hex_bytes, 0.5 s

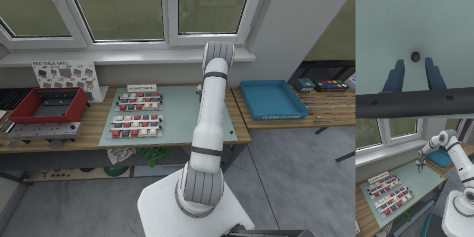R 184 731 723, 0 100 -1, -89 0 46, 32. Base. Head -27 52. Camera 793, 0 79 62, 100 0 0

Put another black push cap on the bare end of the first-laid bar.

7DB81C8F8800800800B58800800800800800
